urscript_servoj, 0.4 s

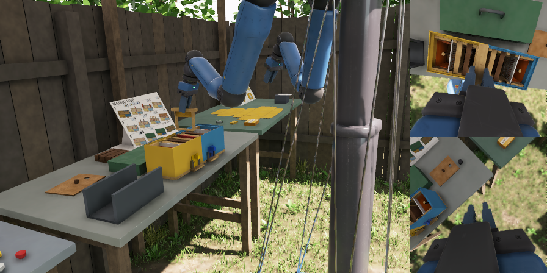R joints 35 7 133 10 -109 -11, 448 -433 343, 51 -17 -85, -31 -95 0, 19. L joints -23 25 93 -11 -103 31, 594 40 262, 30 7 -95, 21 -98 -1, 19. Torso joints 825. Base. Camera -438 1061 505, 65 -72 -25, -75 -66 -6
servoj([0.6156, 0.1188, 2.3234, 0.1664, -1.8969, -0.2004]) # right
rq_move(202) # right
servoj([-0.4044, 0.4421, 1.6228, -0.1908, -1.8027, 0.5445]) # left
rq_move(204) # left
set_torso([0.825])
set_base([0.000, 0.000, 0.0000])

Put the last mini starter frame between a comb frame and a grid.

servoj([-0.5459, 0.6140, 1.3186, -0.2171, -1.6893, 0.6787]) # left
rq_move(255) # left
set_base([0.000, 0.000, -0.0001])
